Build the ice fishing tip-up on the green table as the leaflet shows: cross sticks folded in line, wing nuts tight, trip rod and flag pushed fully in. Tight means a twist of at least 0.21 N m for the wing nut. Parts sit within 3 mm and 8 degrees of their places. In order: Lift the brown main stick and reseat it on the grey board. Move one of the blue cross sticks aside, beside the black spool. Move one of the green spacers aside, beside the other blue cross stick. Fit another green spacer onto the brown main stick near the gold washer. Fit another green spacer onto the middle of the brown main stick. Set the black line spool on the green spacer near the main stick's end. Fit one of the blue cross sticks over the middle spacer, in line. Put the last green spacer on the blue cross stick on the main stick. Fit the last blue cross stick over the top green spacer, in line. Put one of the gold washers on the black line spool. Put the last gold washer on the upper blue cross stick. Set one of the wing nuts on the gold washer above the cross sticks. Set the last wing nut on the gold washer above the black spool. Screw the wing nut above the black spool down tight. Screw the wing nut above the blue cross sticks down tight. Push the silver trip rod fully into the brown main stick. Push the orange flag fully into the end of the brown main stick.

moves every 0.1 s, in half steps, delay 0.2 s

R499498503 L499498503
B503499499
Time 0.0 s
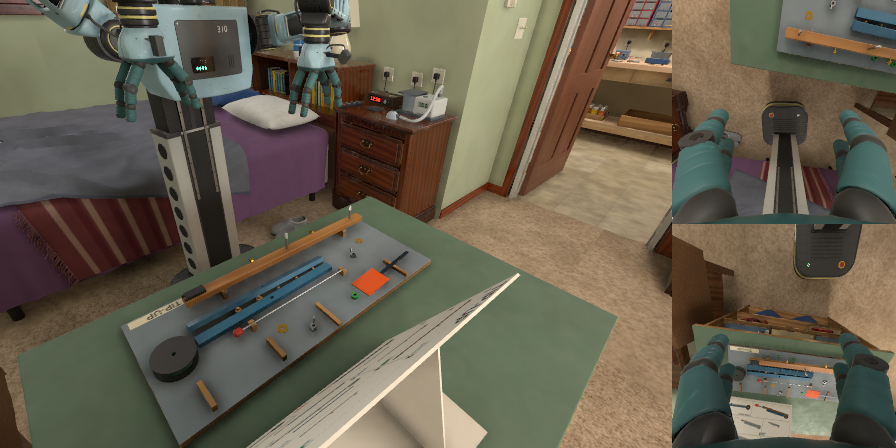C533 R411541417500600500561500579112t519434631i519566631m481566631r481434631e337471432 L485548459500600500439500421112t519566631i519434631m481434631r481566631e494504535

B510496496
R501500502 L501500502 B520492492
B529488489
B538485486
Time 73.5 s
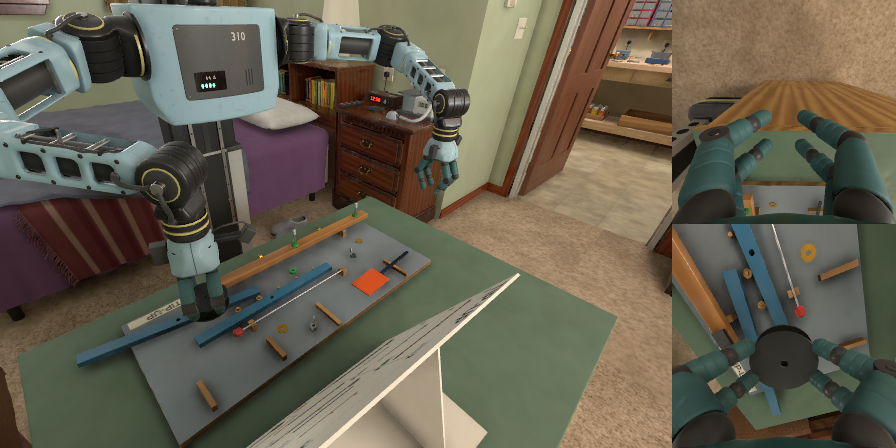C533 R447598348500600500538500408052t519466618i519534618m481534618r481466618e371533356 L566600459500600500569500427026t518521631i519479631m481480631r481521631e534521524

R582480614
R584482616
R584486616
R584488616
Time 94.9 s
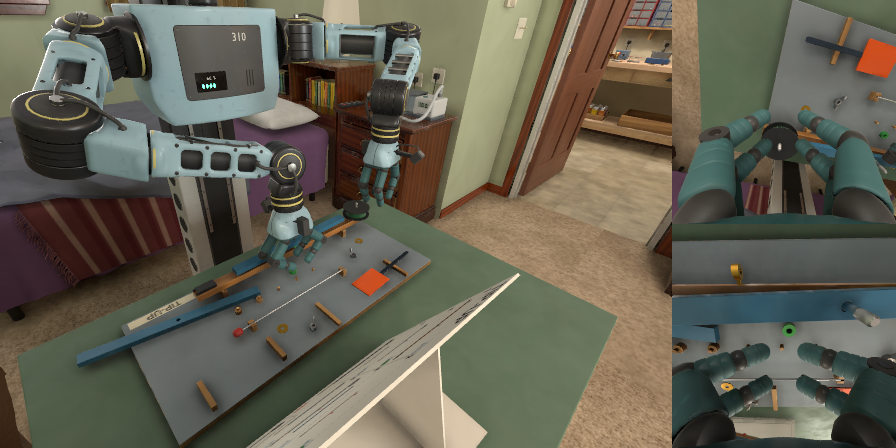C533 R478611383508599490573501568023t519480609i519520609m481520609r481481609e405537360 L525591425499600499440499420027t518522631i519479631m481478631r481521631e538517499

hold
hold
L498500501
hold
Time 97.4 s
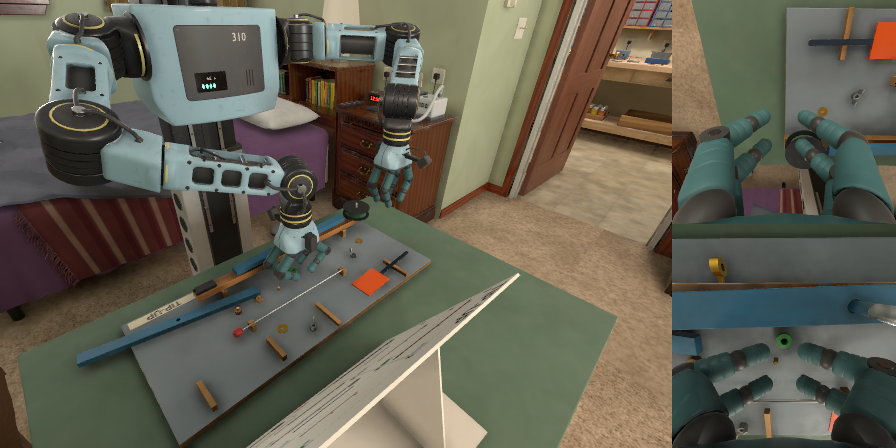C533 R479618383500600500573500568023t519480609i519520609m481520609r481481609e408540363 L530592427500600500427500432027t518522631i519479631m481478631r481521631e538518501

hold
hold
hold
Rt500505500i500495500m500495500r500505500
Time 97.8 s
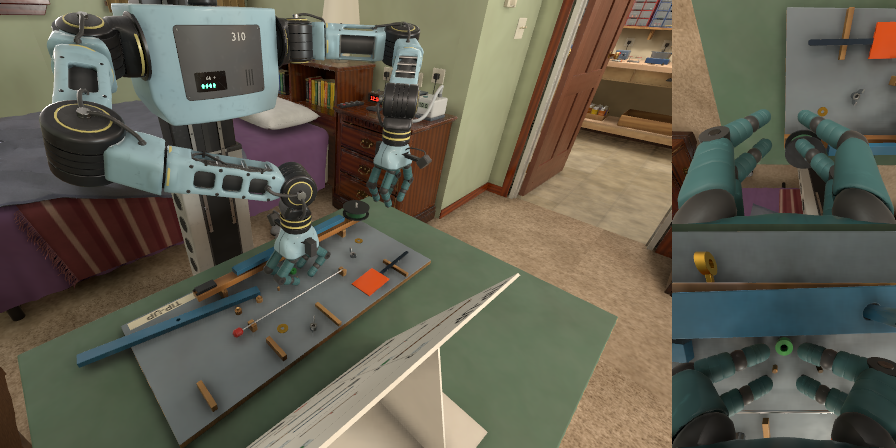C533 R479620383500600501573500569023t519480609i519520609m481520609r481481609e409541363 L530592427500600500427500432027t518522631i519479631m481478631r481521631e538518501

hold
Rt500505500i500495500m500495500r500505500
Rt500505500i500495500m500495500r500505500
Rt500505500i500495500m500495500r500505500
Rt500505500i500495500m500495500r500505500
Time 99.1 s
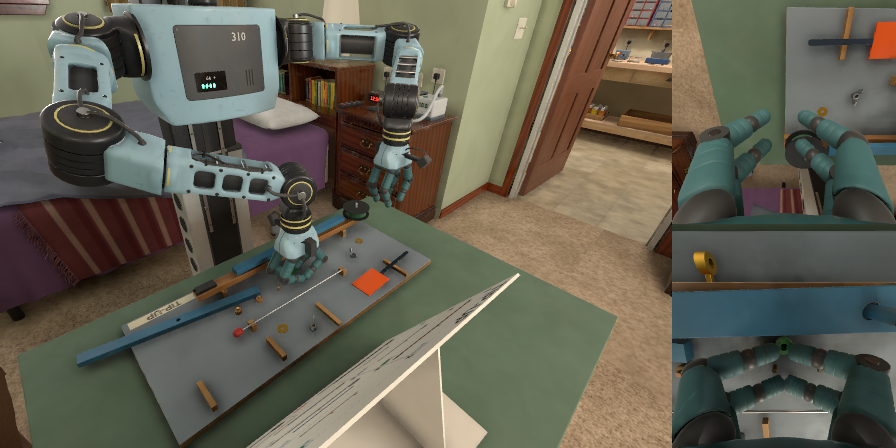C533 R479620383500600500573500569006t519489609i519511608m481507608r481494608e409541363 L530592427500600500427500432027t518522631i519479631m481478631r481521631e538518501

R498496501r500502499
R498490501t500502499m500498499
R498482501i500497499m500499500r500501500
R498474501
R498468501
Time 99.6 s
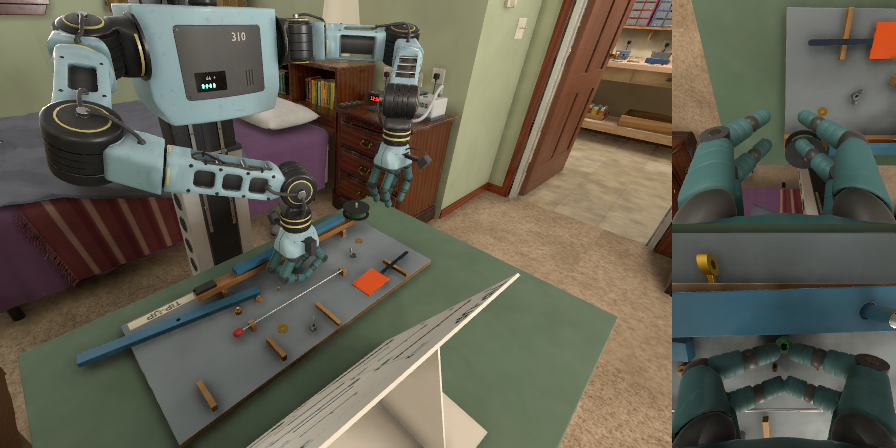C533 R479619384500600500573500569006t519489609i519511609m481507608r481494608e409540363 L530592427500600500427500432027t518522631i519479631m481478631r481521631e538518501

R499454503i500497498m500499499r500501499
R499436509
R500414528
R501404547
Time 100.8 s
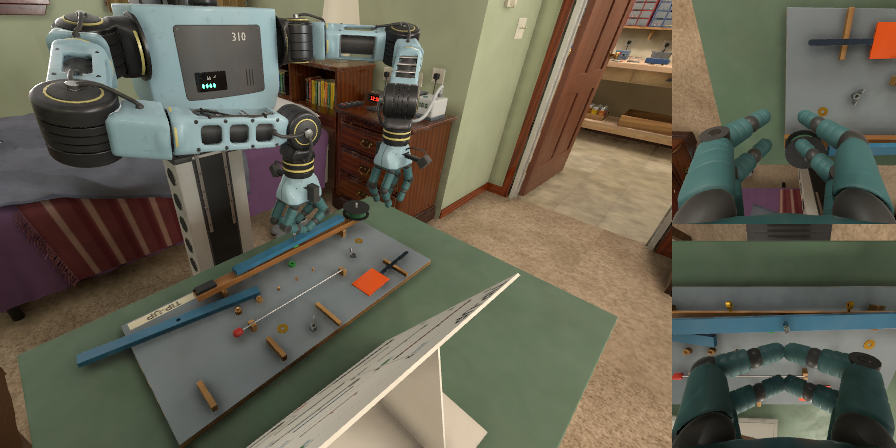C533 R479598395500600500573500569000t519494610i519507609m481506610r481493610e411533362 L530592427500600500427500432027t518522631i519479631m481478631r481521631e538518501

Rm500495497
Ri500497498
Rm500496497
Rr500504497
Rm500497497r500503497
Ri500498498
hold
Rt500501499m500497498 Lt500502500i500498500m500498500r500503500
R487492488t500499499i500500499m500500499r500500499 L488498490500488500500t500514500i500486500m500486500r500514500
R474480471t500492500i500507500m500507500r500492500 L473500474501472497500t500525500i500474500m500474500r500526500
R451472444t500488500i500512501m500514500r500486500 L450500448501448497500t500534500i500465500m500465500r500535500
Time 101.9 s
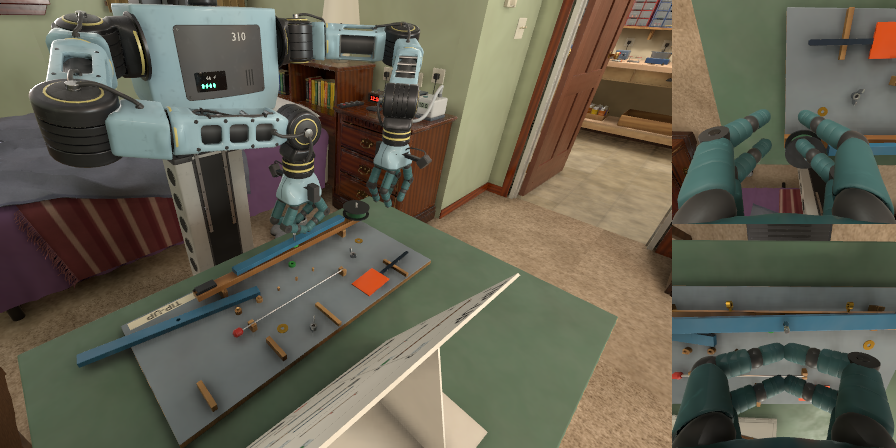C533 R479598395500600500572500569000t519494609i519507609m481506609r481494609e411533362 L530592427500600500427500432029t518523631i519477631m481477631r481523632e538518501

R431472419t500488500i500513501m500514500r500486500 L432502427500428496500t500532500i500469500m500470500r500531500
R415476400m500509500r500491500 L417504412500414496500i500477499m500477499r500523499
R408480392500502500500i500504500 L411506405500406494500t500509499
R405484391r500499500 L410510404500404494500m500494499
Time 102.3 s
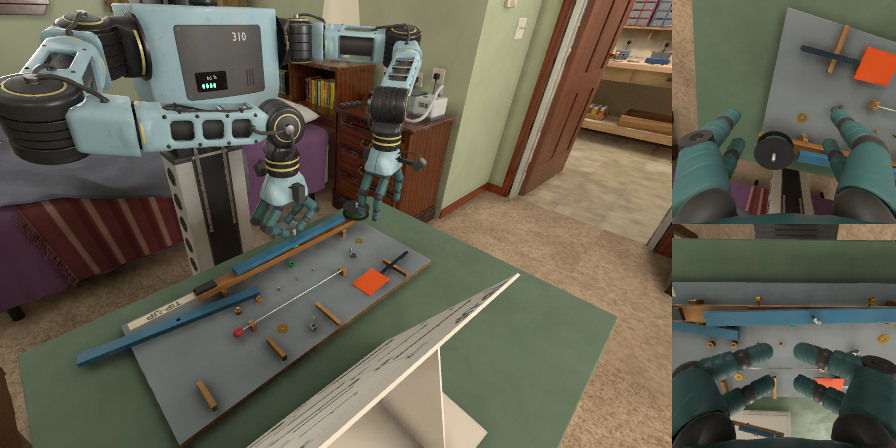C533 R472593386501600500572500569020t519482609i519518610m481519610r481481609e403531358 L522593419501600501451502413103t518561632i519442632m481443632r481558633e537518493

R405488391e388478491 L411514405499402492500
R407492390e397476498 L413518405497402493500
R408496392t500501500m500499500r500501500 L411524407496404491500e428520390
R418504403499502503500 L415532410495406491500e420524396
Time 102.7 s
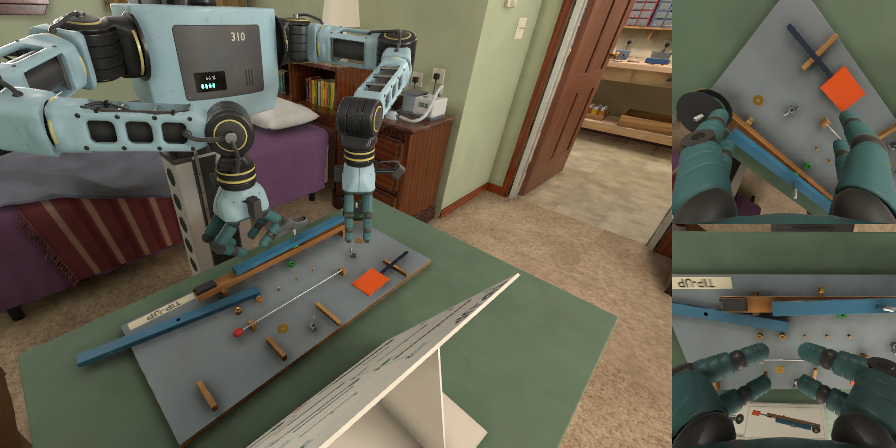C533 R456591367501600500573499569024t519480609i519520610m481521610r481479609e383528354 L508595402504600504504503400112t518566631i519434631m481434631r481566631e531521473

R432510423 L418542413495410491500
R456512451 L435550430493428494500
R477508474 L456554452494450496500
L478544476497472497500
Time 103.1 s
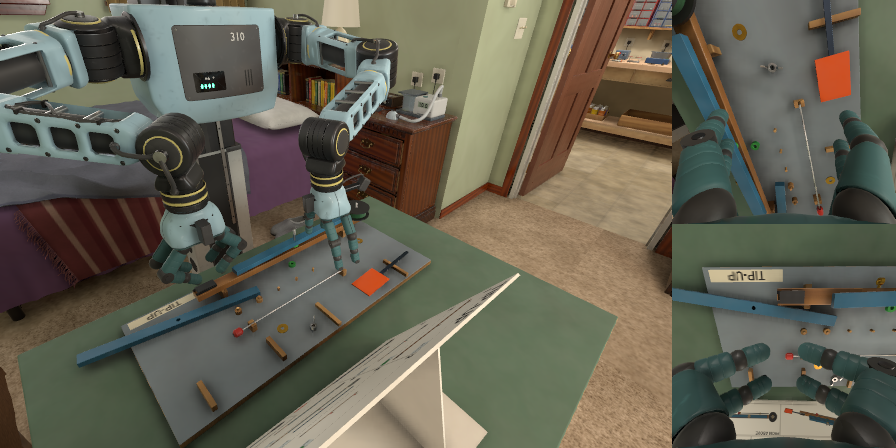C533 R443592351501600501573499568023t519481609i519520610m481520610r481480609e368525356 L494601387507600506554501416112t518566631i519434631m481434631r481566631e519525455

hold
L497510499497496499500
hold
hold
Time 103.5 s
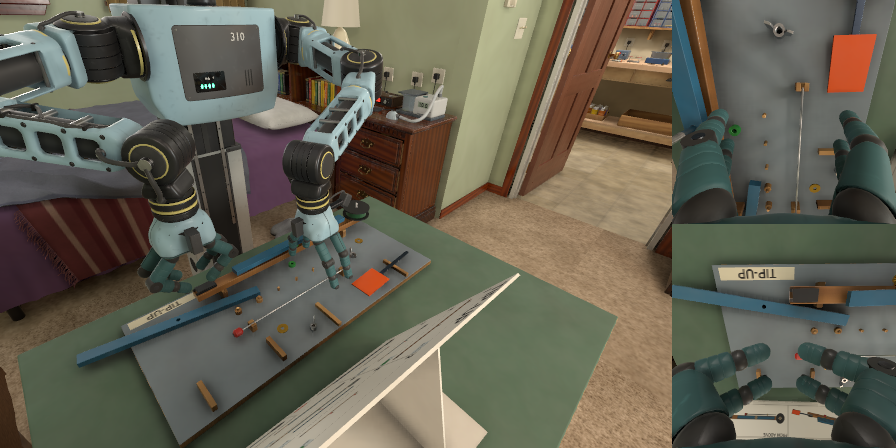C533 R442593349500600500573500568023t519481609i519520610m481520610r481480609e366525356 L490607382507600506568499427112t518566631i519434631m481434631r481566631e510530449

hold
L501498504
hold
R502498506
hold
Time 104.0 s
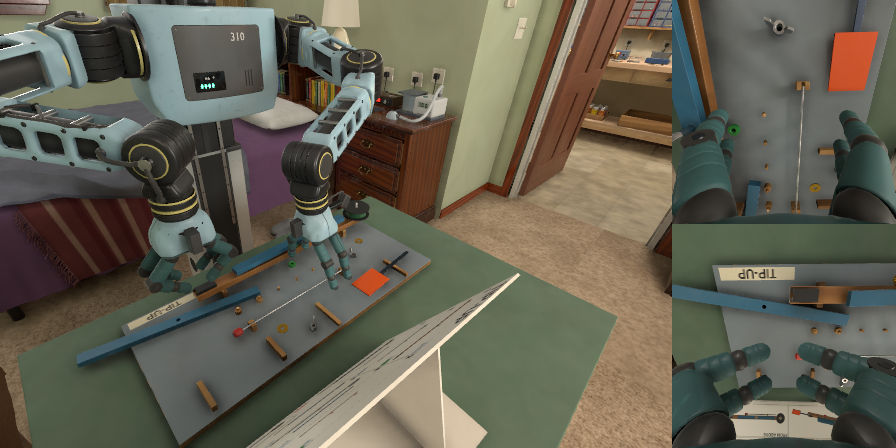C533 R442593349500600500573500568023t519481609i519520610m481520610r481480609e366525356 L489607382508600505568498427112t518566631i519434631m481434631r481566631e510530449

R502498506
hold
hold
hold
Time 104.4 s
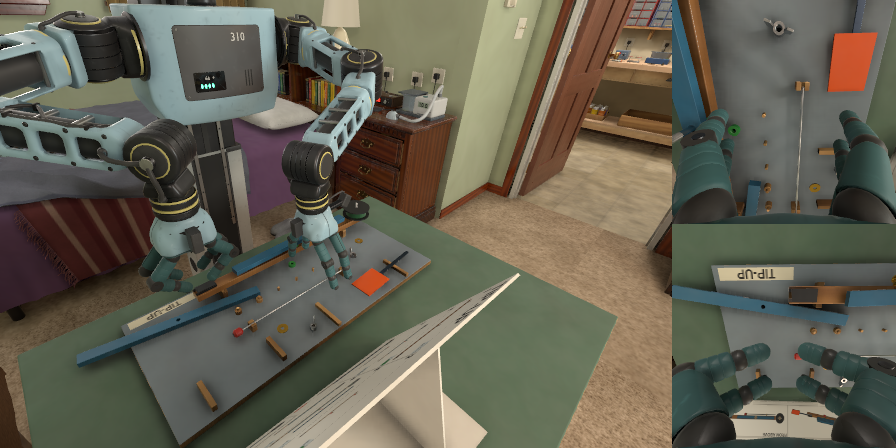C533 R442593349500600500573500568023t519481609i519520610m481520610r481480609e367525356 L489607382508600505568498427112t518566631i519434631m481434631r481566631e510530449

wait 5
L498510507
L498522511
L498528511500498500500
L498524507
L500522504
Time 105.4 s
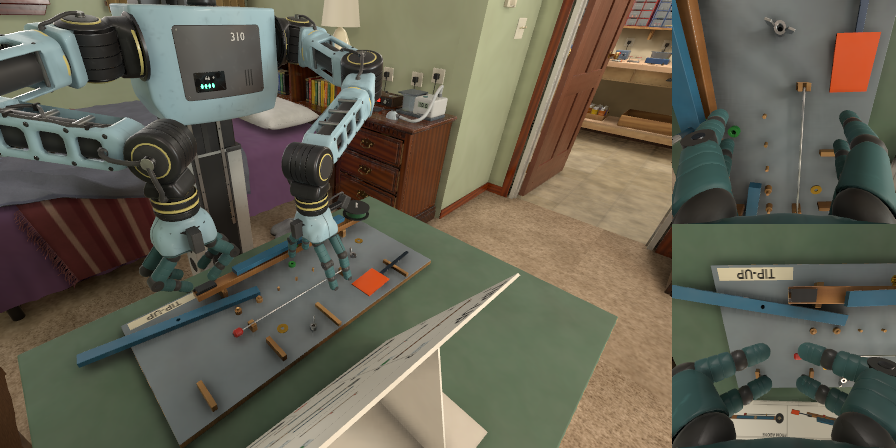C533 R442593350500600500573500568023t519481609i519520610m481520610r481480609e367525356 L489609383508600505568499427112t518566631i519434631m481434631r481566631e510530449

L498520505
hold
L501506504
L504500499
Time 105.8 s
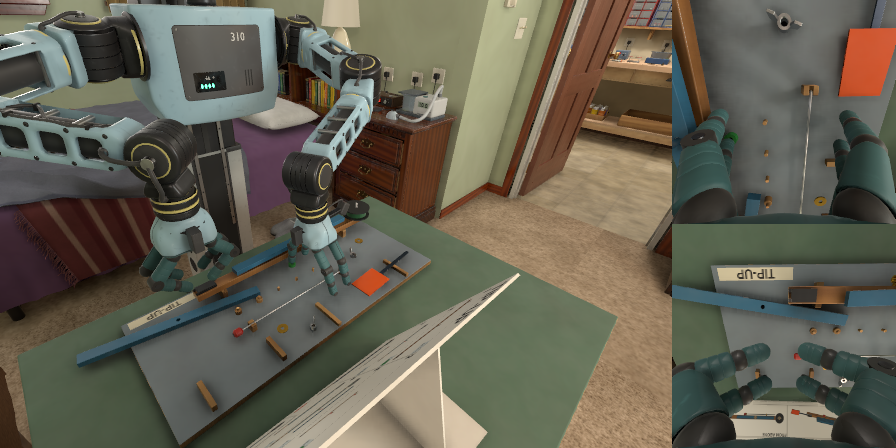C533 R442593350500600500573500568023t519481609i519520610m481520610r481480609e367525356 L489613383507600505569499427112t518566631i519434631m481434631r481566631e509533449

L507500495
L508500493
L510500492
L512500491m500502501
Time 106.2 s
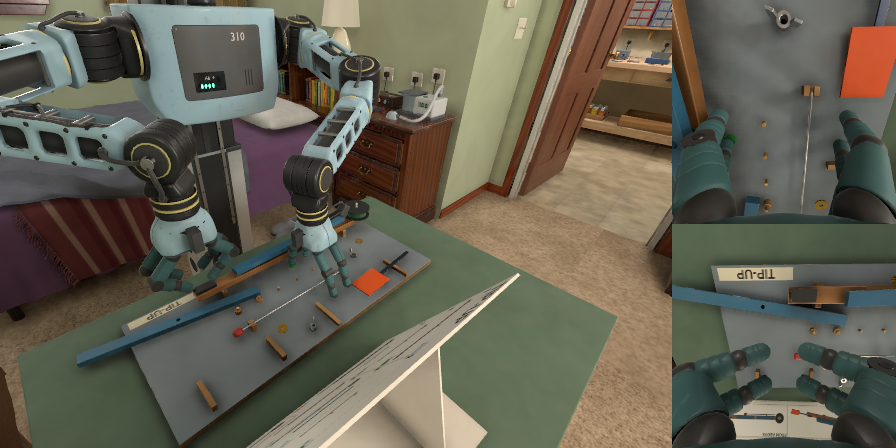C533 R442593350500600500573500568023t519481609i519520610m481520610r481480609e367525356 L489614383507600505569499427112t518566631i519434631m481433631r481566631e509533449

L510500492
L510500492
L510500492m500503501
L510498492
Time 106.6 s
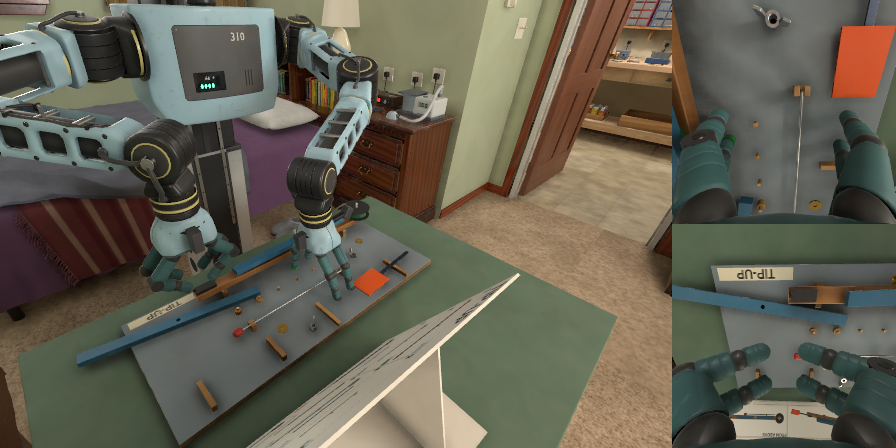C533 R442593350500600500573500568023t519481609i519520610m481520610r481480609e367525356 L491614381507600505569499427112t518566631i519434631m481432631r481566631e508533448

L510498492
L507494495m500503501
L504486499m500503501
L501470502
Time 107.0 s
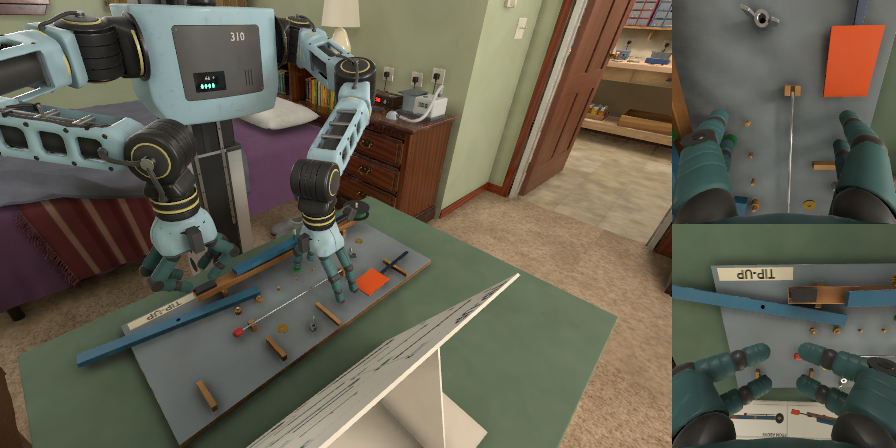C533 R442593350500600500573500568023t519481609i519520610m481520610r481480609e367525356 L493614380507600505569499427112t518566631i519434631m481433631r481566631e506534447

L501456504m500499500
L501462504
hold
L499492503
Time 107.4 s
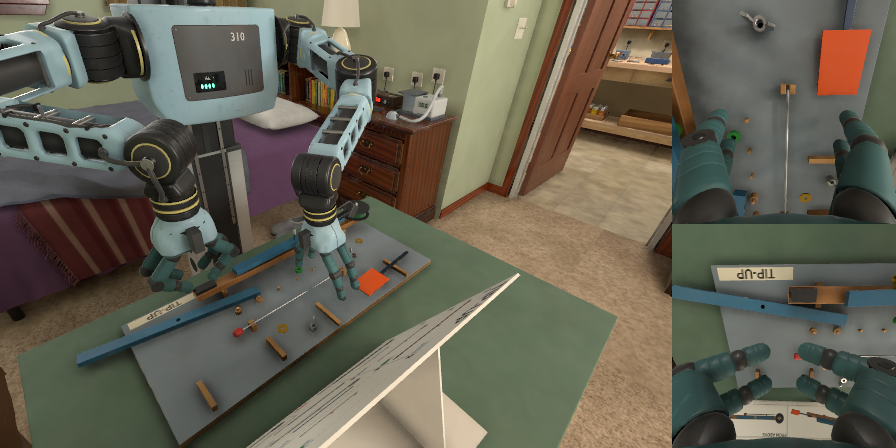C533 R442593350500600500573500568023t519481609i519520610m481520610r481480609e367525356 L493610379508600505569498427112t518566631i519434631m481436632r481566631e508532447

hold
hold
hold
hold
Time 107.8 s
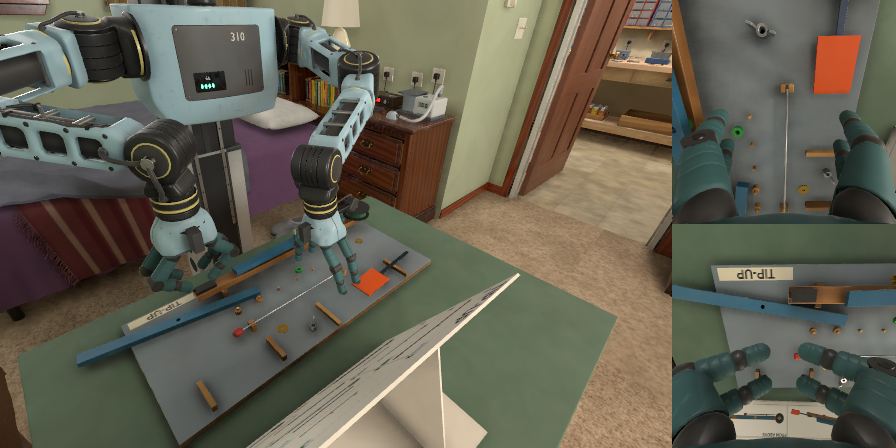C533 R442593350500600500573500568023t519481609i519520610m481520610r481480609e367525356 L493608379507600505569499427112t518566631i519434631m481434631r481566631e508530447

hold
L502498506
hold
hold
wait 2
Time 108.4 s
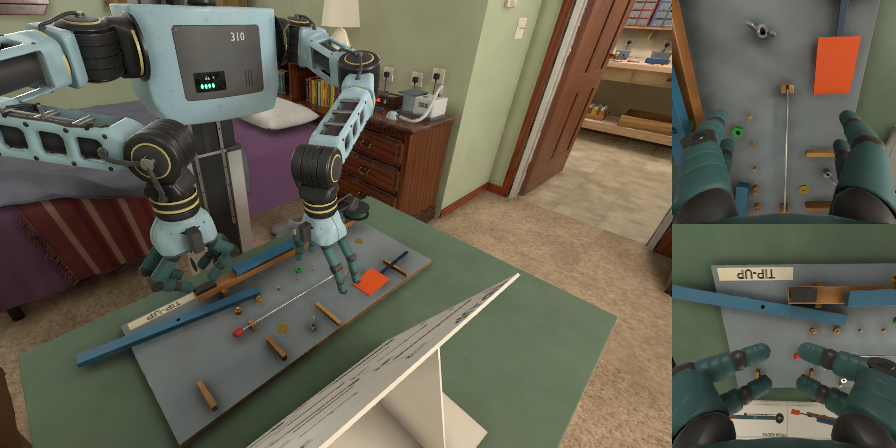C533 R442593350500600500573500568023t519481609i519520610m481520610r481480609e367525356 L493607379508600505569499427112t518566631i519434631m481434631r481566631e509530448

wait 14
R515508516 L511488517498512501500t500489500i500511500m500511500r500489500
R531520531 L523474532499528503500t500488500i500512500m500512500r500488500
R559532555 L543464557501550504500t500489499i500511499m500511499r500490499
R579536573 L559460576503568507500t500489500i500510499m500510499r500491499
R591538583 L568458590505582507500t500488497i500511499m500511499r500490499
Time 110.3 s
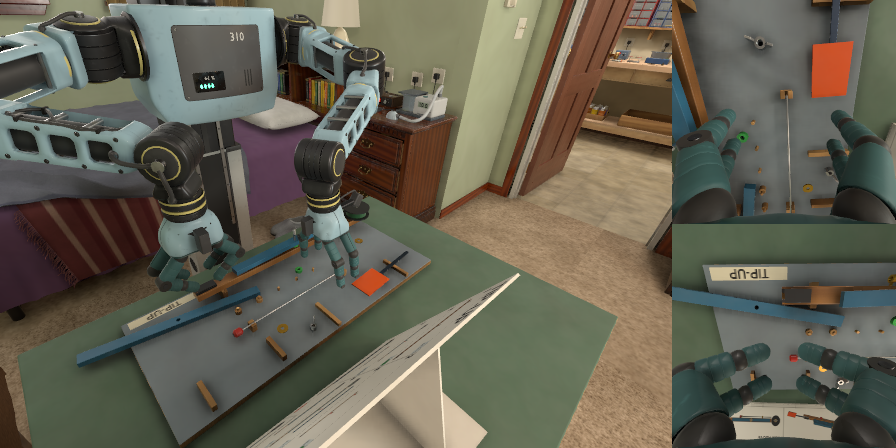C533 R445595352500600500573500568023t519481609i519520610m481520610r481480609e369526356 L495605382508600504562498421096t518555631i519443632m481443632r481557632e512529450

R596536590 L573460596505590509500t500488491i500512495m500512495r500489497
R598536589e609528510 L574462600505594507500t500485485i500512489m500513489r500488491
R597536592e610528518 L575466602503594507500t500485484i500517483m500517483r500485485
R596538590e613528528 L575468602503594507500t500488488i500514485m500514485r500485484
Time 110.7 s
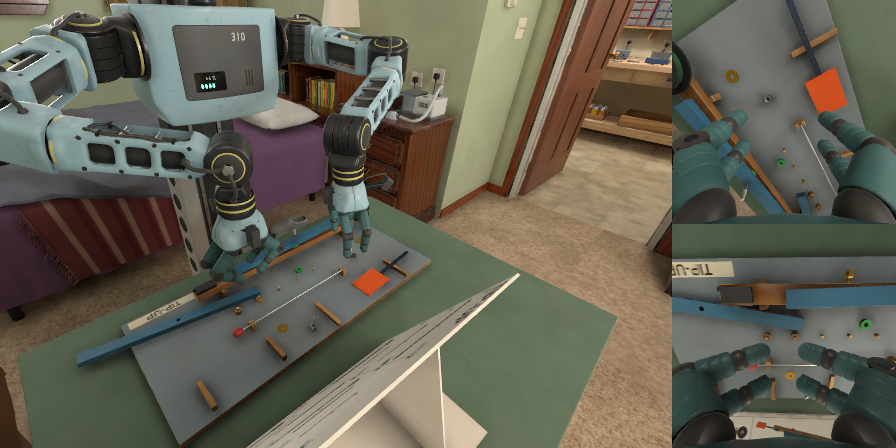C533 R460601365499600500573500568023t519481609i519520610m481520610r481480609e383531355 L506599396505600502520501402068t518541626i519456629m481456629r481545630e525524463

R593540587 L577472601502594506500t500491492i500511488m500511488r500488487
R579540573 L577476601502594506500t500492495i500509492m500508492r500491490
R559538555 L574480598500592506500t500492498i500508496m500508496r500492495
R534526532 L562490584501580504500t500495499i500508498m500508498r500491497
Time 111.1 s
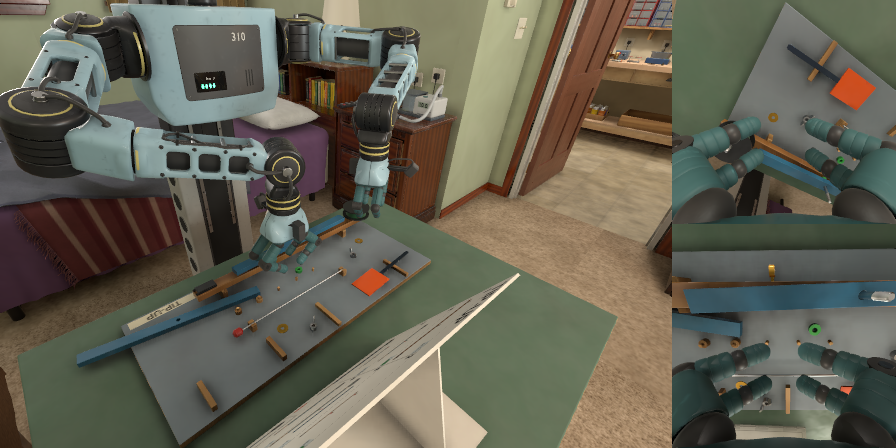C533 R476608379499600500573501568023t519481609i519520610m481520610r481480609e402535359 L519594412503600501467501406036t518525610i519472612m481473612r481528613e535519481

R515514516 L546500566501562504500t500497499i500502498m500502498r500497498
L528504539501538502500t500493496i500509494m500508494r500492494
L512502519t500498499i500503498m500503498r500497498
R497498499 Lt500497499i500508497m500508497r500492497
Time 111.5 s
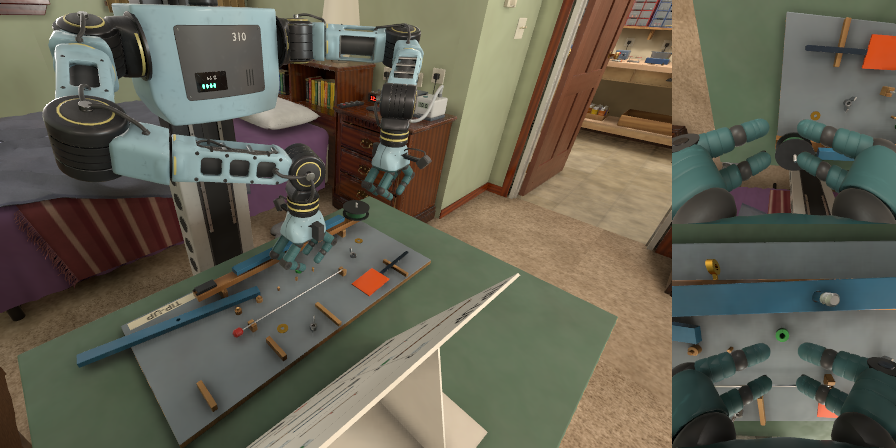C533 R482612385499600500573501568023t519481609i519520610m481520610r481480609e411539363 L529592426500600500430500429023t519519608i519479609m481480609r481521609e538518498

Lt500503503i500498503m500499503r500501503
Lt500503502
Lm500496503
hold
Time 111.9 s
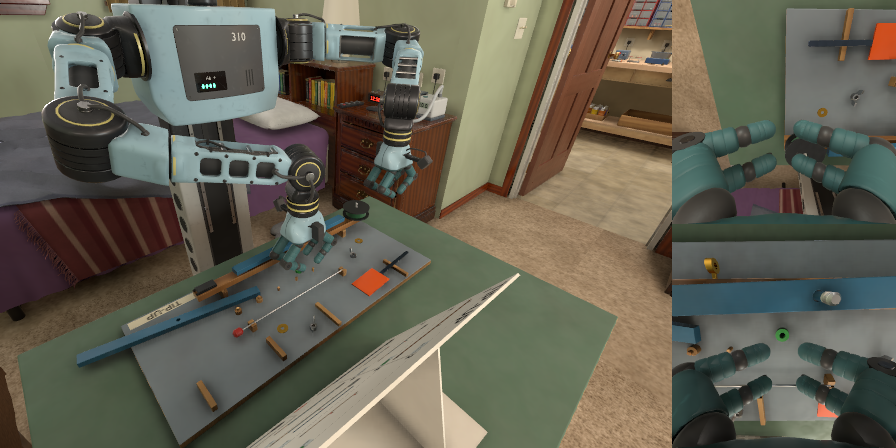C533 R482612385500600500573500568023t519481609i519520610m481520610r481480609e411539363 L530593427500600500427500432016t518516608i519484607m481485607r481516607e538518501

hold
R495500498 L497498499
hold
hold
L497500499
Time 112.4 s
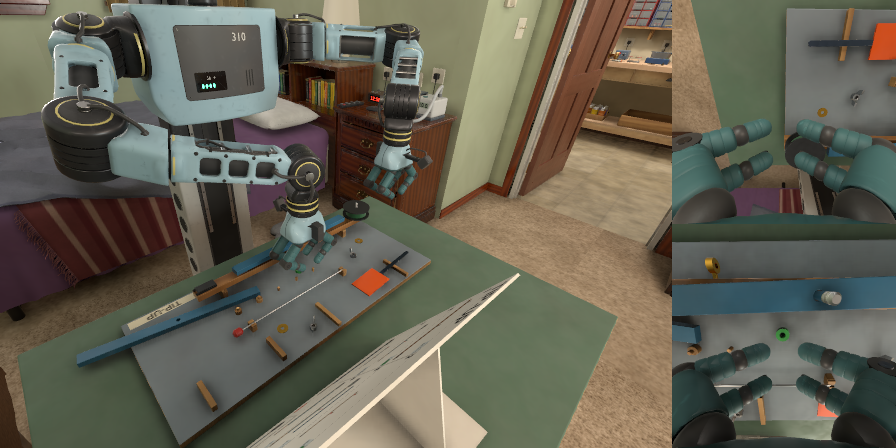C533 R482612385500600500573500568023t519481609i519520610m481520610r481480609e410539363 L530593427500600500427500432021t519518609i519482609m481482609r481518609e538518501

hold
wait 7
R498514501
R500526500
R500534500
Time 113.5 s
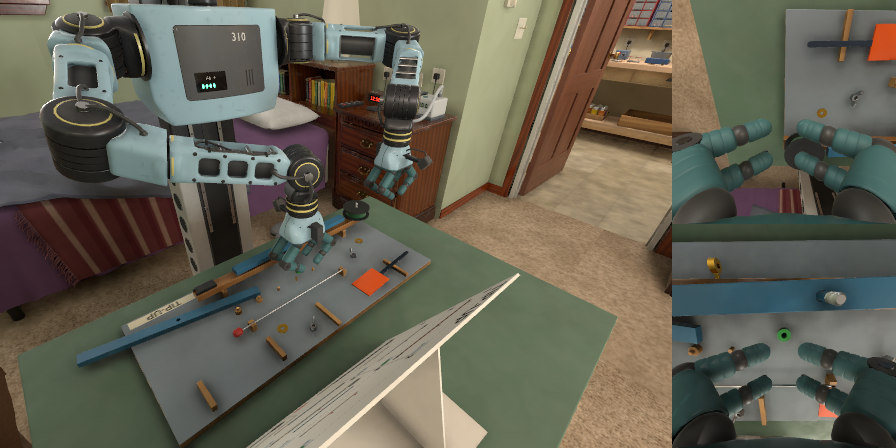C533 R482612385500600500573500568023t519481609i519520610m481520610r481480609e410539363 L530593427500600500427500432021t519518609i519482609m481481609r481518609e538518500

R498530501
R498528501
R497524499
R498516501
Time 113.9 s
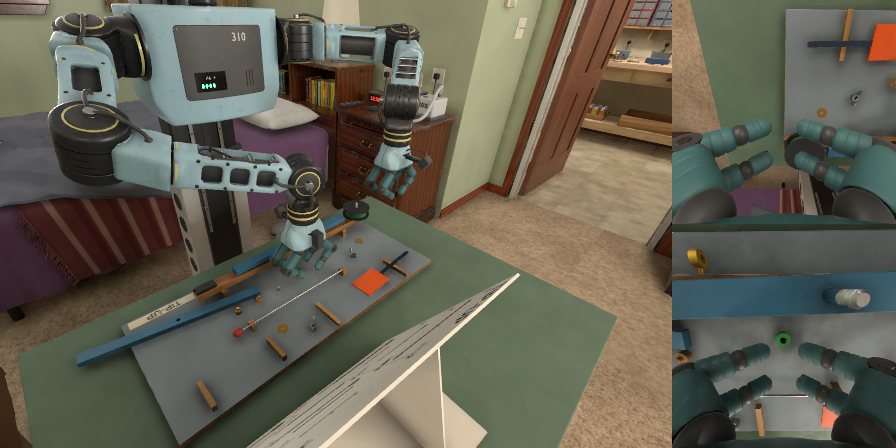C533 R482617385500600500573500568023t519481609i519520610m481520610r481480609e411541364 L530593427500600500427500432021t519518609i519482609m481481609r481518609e538518500

hold
hold
hold
Rt500505500i500494500m500495500r500505500
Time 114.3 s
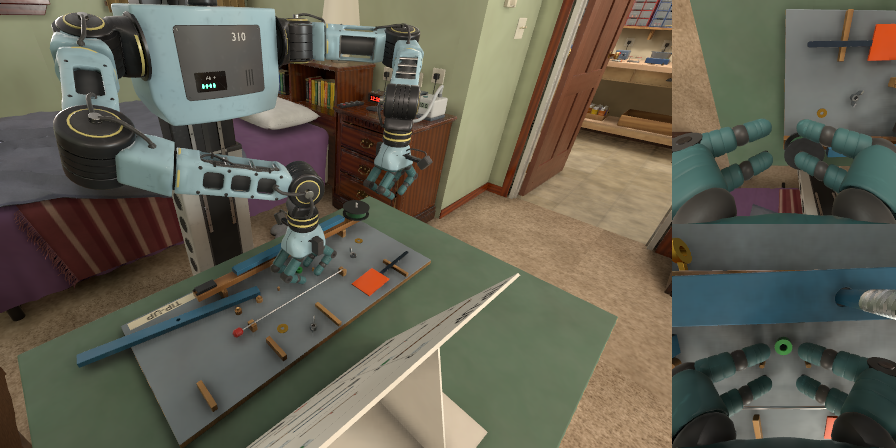C533 R482620384500600500573500568023t519481609i519520610m481520610r481480609e411543365 L530593427500600500427500432021t519518609i519482609m481481609r481518609e538518500

hold
Rt500505500m500495500r500505500
Rt500505500i500494500m500495500r500505500
Rt500505500i500494500m500495500r500505500
Rt500505500m500495500r500505500
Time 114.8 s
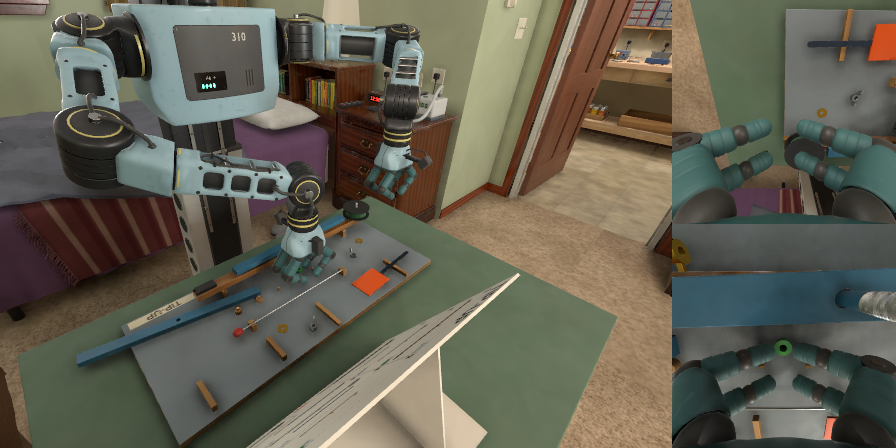C533 R482620385500600500573500568013t519485609i519515610m481515609r481485609e411543365 L530593427500600500427500432021t519518609i519482609m481481609r481518609e538518500

Rt500499500i500500499m500495500r500505500
Rm500495500r500505500 L498498501
Rm500495500r500505500
Rt500501499i500498499m500499499r500501499
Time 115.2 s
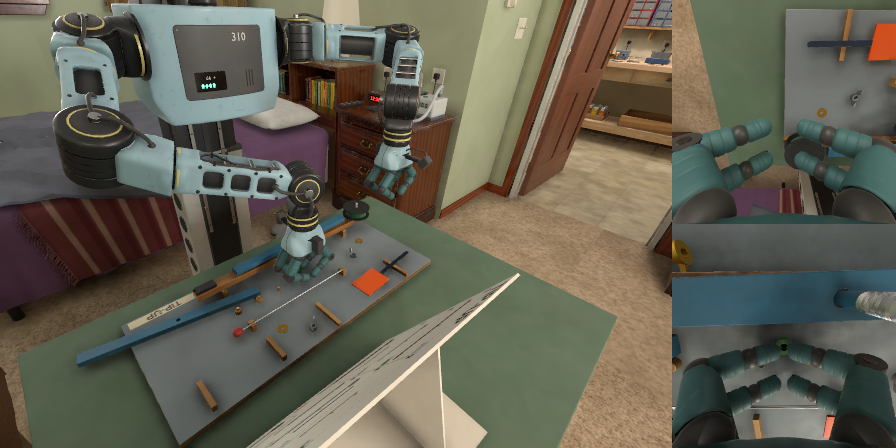C533 R482620385500600500573500568006t519489609i519511610m481510609r481490609e411543365 L530593427500600500427500432021t519518609i519482609m481481609r481518609e538518500

Rt500504498i500496498m500498497r500502497
Ri500495498m500498497r500502497
hold
hold
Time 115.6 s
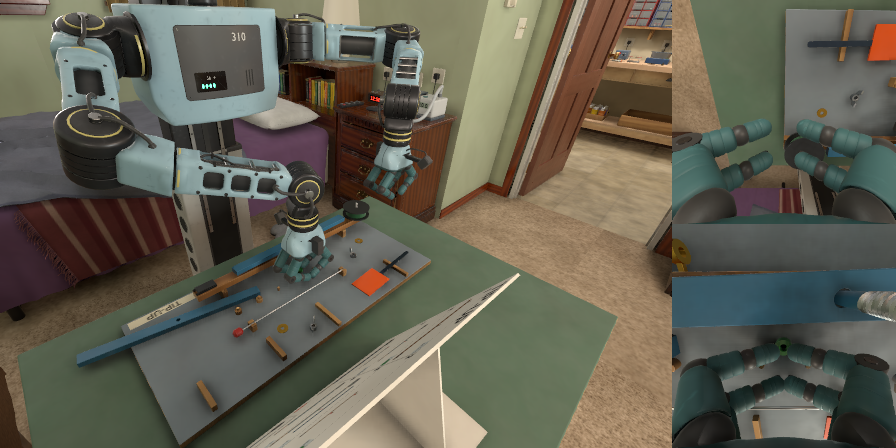C533 R482620385500600500573500568006t519489608i519511608m481507608r481493608e411543365 L530593427500600500427500432021t519518609i519482609m481481609r481518609e538518500

R497496499
R497490499
R498482501
R498476501
R499470503
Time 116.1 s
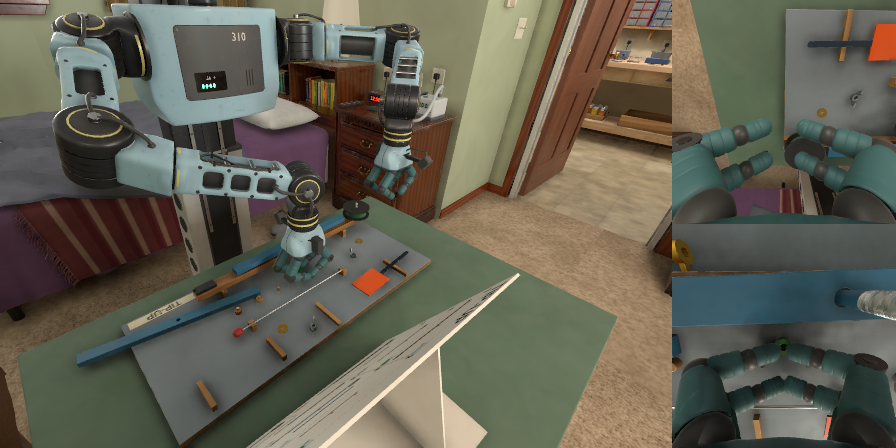C533 R482620384500600500573500568005t519489608i519510609m481507608r481493608e411542365 L530593427500600500427500432021t519518609i519482609m481481609r481518609e538518500

R497454503
R497436508e498468488
R492414524
R487404544
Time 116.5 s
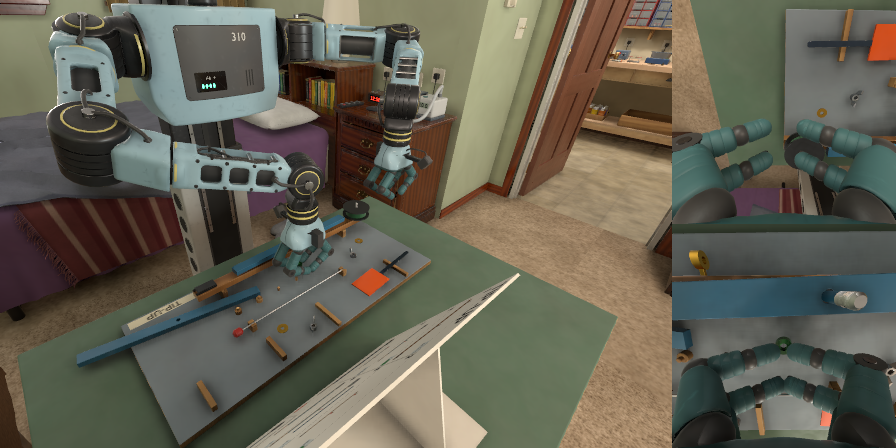C533 R482615385500600500573500568005t519489608i519510609m481507608r481493608e410541364 L530593427500600500427500432021t519518609i519482609m481481609r481518609e538518501

R483420556
R481448558
R487474544
hold
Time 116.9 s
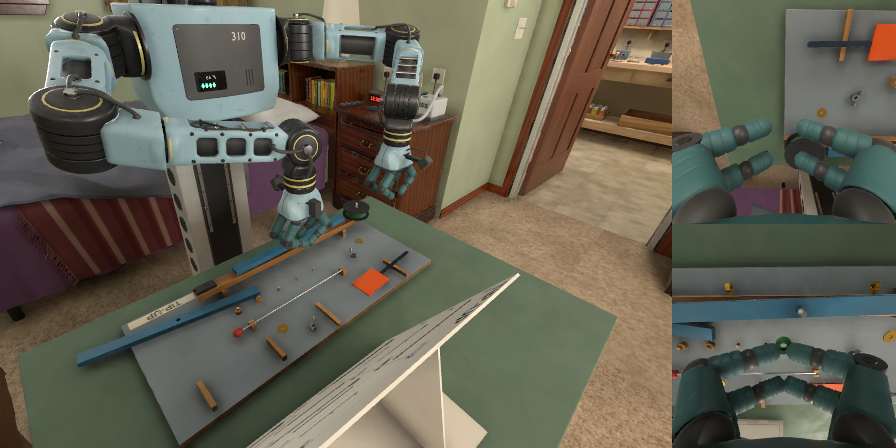C533 R480601390501600500573500568005t519489608i519510609m481507608r481493608e410535362 L530593427500600500427500432021t519518609i519482609m481481609r481518609e538518500

hold
hold
hold
hold
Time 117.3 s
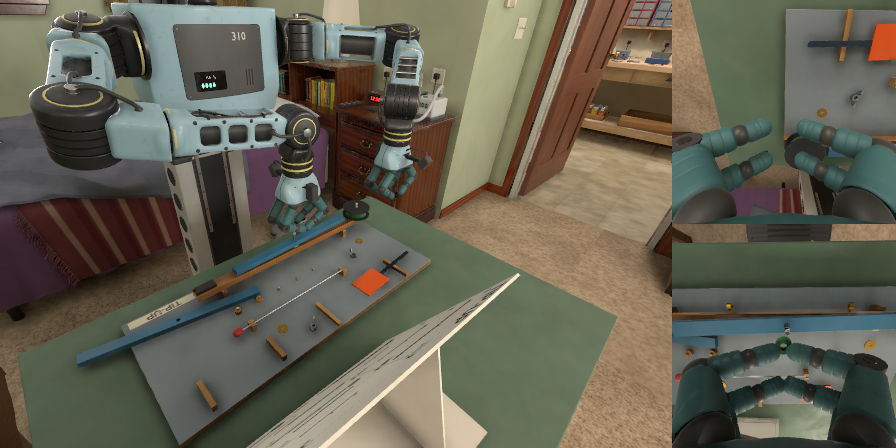C533 R479598395500600500573500568005t519489608i519510609m481507608r481493608e411534362 L530593427500600500427500432021t519518609i519482609m481481609r481518609e538518500

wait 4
R498504507502502499500
R496510512503502497500
R496514512
R497516508
R497512503
